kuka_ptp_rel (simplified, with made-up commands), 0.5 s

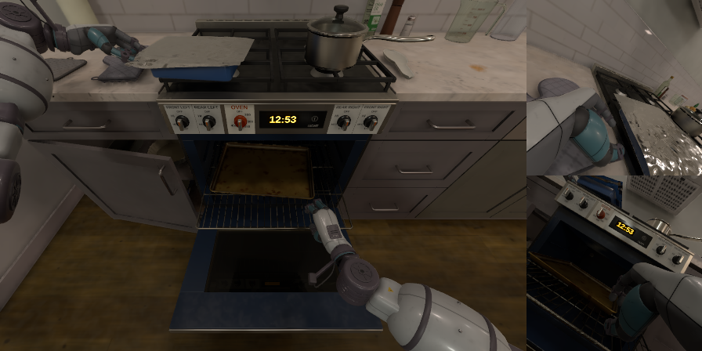R joints 36 51 -45 124 -45 -46 87, 618 -172 578, 63 10 -77, 77 9 64, 37, tips 21 29 153, 33 86 155, 9 86 154. L joints 102 38 -21 48 98 -81 11, 959 387 984, -13 -88 -46, -99 13 3, 23, tips 21 -28 153, 22 -88 155, 9 -54 93. Torso joints 270. Base. Head 0 49. Camera 259 0 1215, 66 0 -75, 0 -100 0

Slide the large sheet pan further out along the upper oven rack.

R: PTP_REL {A1 19.23, A2 -15.37, A3 -6.27, A4 -5.42, A5 31.92, A6 -22.19, A7 -21.91}
L: PTP_REL {A1 0.05, A2 0.01, A3 0.00, A4 0.02, A5 0.00, A6 -0.02, A7 0.04}
L: GRIP(23.1)
